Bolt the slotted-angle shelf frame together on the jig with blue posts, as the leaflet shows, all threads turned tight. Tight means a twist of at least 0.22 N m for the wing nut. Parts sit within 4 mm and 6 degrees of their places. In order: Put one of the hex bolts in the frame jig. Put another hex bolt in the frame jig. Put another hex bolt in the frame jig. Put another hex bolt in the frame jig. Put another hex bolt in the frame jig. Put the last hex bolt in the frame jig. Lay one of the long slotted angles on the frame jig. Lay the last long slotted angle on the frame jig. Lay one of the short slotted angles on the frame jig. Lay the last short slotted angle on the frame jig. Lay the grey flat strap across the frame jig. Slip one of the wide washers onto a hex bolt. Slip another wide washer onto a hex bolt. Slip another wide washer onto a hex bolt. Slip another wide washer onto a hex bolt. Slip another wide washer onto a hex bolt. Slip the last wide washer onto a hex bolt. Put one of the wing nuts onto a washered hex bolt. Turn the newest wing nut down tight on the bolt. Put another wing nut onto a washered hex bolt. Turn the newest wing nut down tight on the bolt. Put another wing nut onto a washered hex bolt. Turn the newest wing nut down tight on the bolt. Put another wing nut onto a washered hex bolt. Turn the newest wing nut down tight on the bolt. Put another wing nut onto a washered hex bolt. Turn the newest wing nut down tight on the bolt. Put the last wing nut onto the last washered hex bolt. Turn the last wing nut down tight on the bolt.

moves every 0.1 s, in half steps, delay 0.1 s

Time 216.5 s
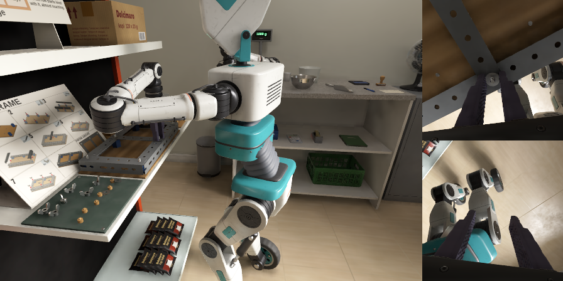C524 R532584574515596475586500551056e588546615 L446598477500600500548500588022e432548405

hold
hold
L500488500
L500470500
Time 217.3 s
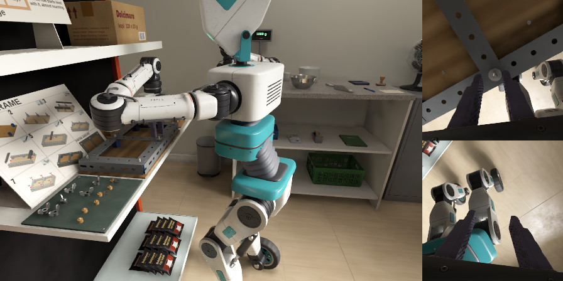C524 R532584575515596475586500551056e588546615 L445593475500600500551500586033e433546404

L479500443500534500500
L480500441500536500500
L480500441500536500500
L480500441500536500500
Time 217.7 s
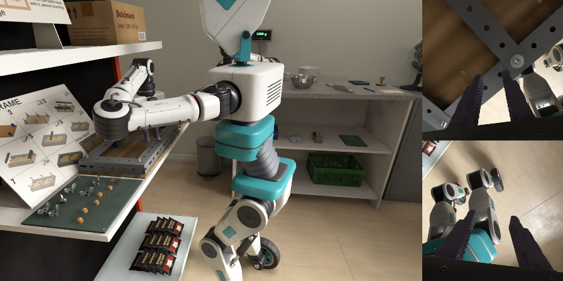C524 R532584574515596475586500551056e588546615 L441593463500600500570500572033e440548391

L480500441499536502500
L480500441499536502500
L480500441500536500500
L481500439498536499500
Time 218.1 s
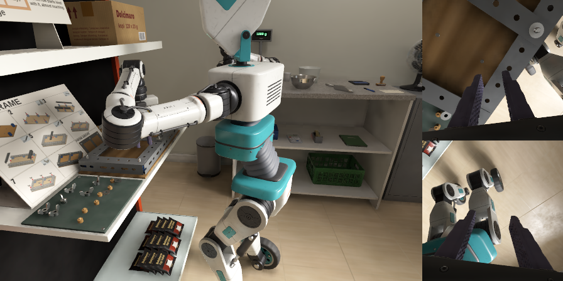C524 R532584574515596475586500550056e588546615 L437593450500600501586500550033e450548380

L481502439497538501500
L480502441499538502500
L480500441500536500500
L478500440500536500500
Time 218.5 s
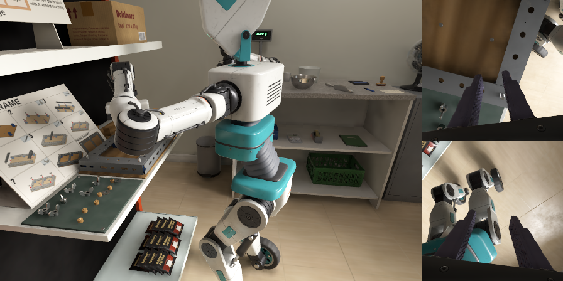C524 R532584574515596475586500550056e588546615 L433593437500600500597500524033e461548371

L478502440499536502500
L480506441499536502500
L480512441499536502500e537502483
L480516441499536502500e537504485
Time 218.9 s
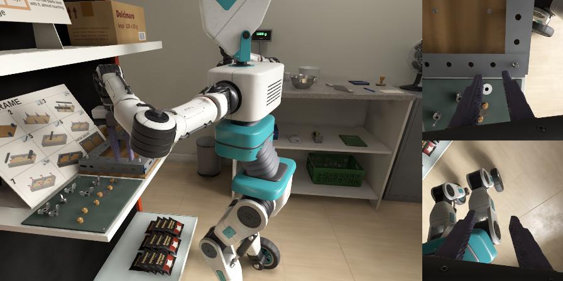C524 R532584574515596475586500550056e588546615 L428594424500600500600500498033e471547366

L480518441500536500500
L481520439500536500500
L480522441499536502500
L481520444499536502500
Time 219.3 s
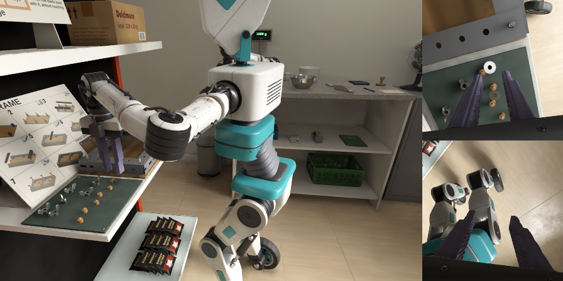C524 R532584574515596475586500551056e588545615 L424598411501600501596500471033e479547363

L485516454497530501500
L489512468497520501500
L494506481499510502500
hold
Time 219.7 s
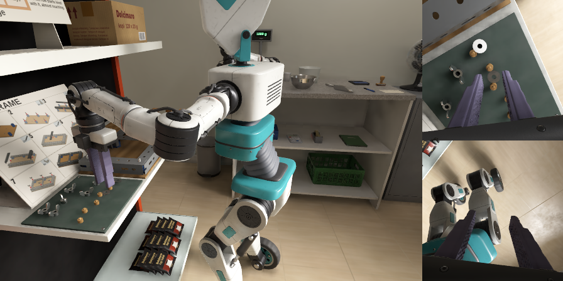C524 R532584574515596475586500551056e588545615 L421602401500600500587500451033e483546362

L500500500500500500500
hold
hold
hold
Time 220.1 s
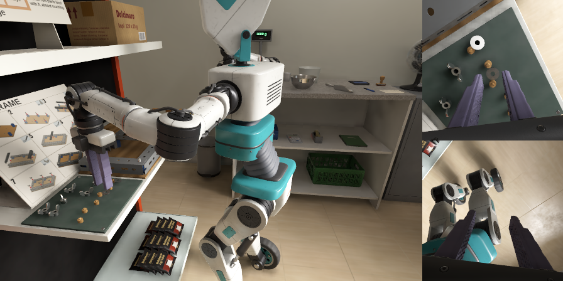C524 R532584574515596475586500550056e588545615 L420602400500600500587500450033e483546362

L500508500
L500516500
L502526501
L502530501
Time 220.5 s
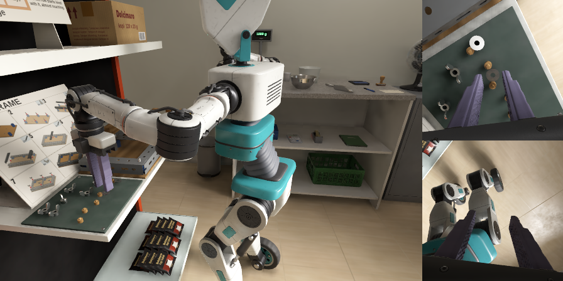C524 R532584574515596475586500551056e588545615 L420604400500600500587500450033e484546362

L500524500
L500514500
L500506500
hold
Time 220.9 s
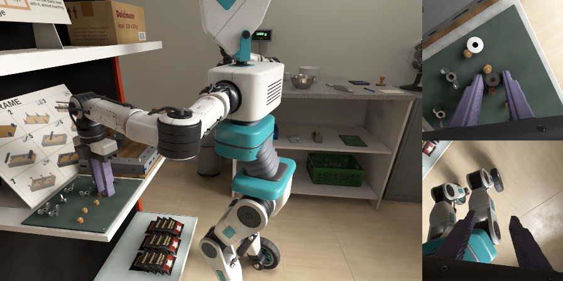C524 R532584574515596475586500551056e588545615 L420608401500600500587500450033e484546362

L500504500500500500468
hold
hold
hold
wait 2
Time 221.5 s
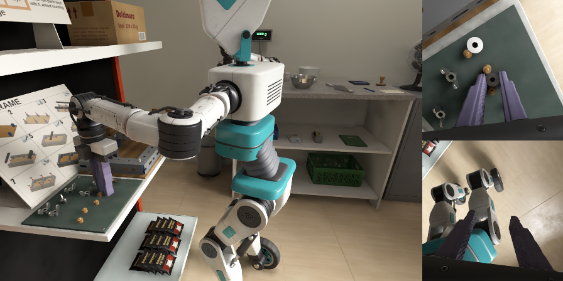C524 R532584575515596475586500551056e588545615 L421608401500600500587500450022e484546362

L498500499
L498478499
L497456501e493510501
L485462508500496500500
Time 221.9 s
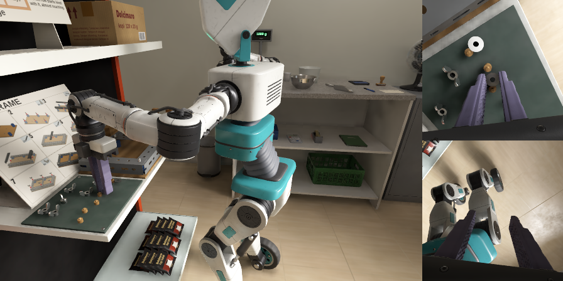C524 R532584574515596475586500551056e588546615 L420605400500600500587500450022e484546362

L467480517500490500500
L443486530500484500500
L425482543500478500500
L421480557500472500500
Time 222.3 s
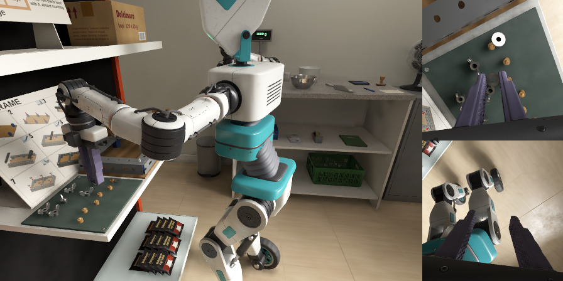C524 R532584574515596475586500551056e588546615 L411600405500600500591500458022e475547364

L426478568500470500500
L441478580499472502500
L452478588499472502500
L466484592499472502500
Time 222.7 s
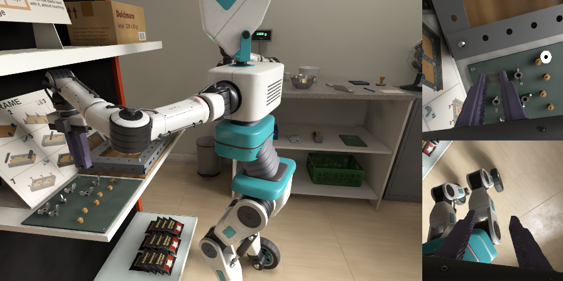C524 R532584574515596475586500551056e588546615 L397595421500600500598500479022e455549376

L477492591500474500500
L489498573500480500500
L494500548502488501500
L497500523502494501500
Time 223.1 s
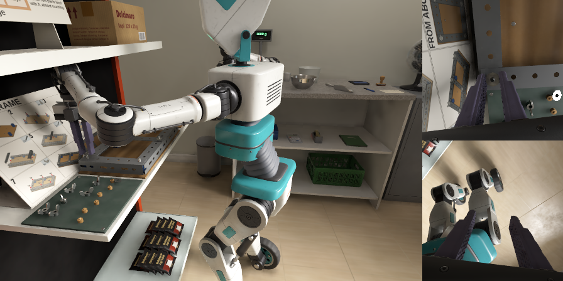C524 R532584575515596475586500551056e588546615 L392594439500600499600500496022e443550388

hold
hold
hold
L501500494
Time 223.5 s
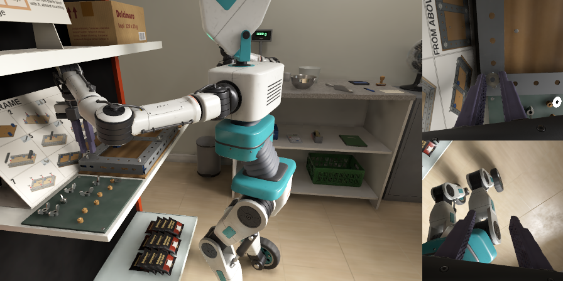C524 R532584574515596475586500551056e588546615 L392594440500600500600500498022e442550389

L501500489
L501502485
L499502484
L500502487
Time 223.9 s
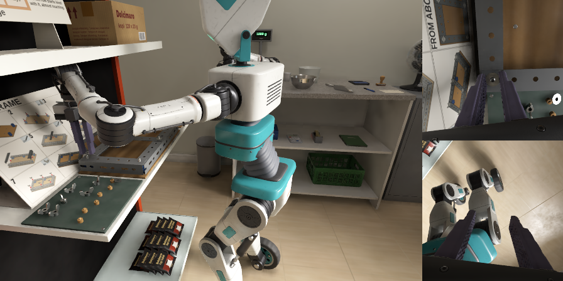C524 R532584574515596475586500551056e588546615 L392594438500600500600500497022e443550388

L499502493
L499502497
hold
hold
hold
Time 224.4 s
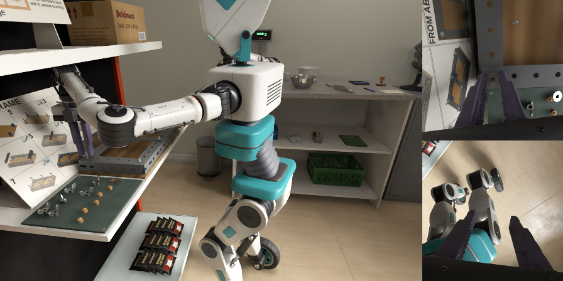C524 R532584574515596475586500551056e588546615 L392594437500600500600500497022e443550387

L500502500
L500504500
L500506500
L500508500
L500510500
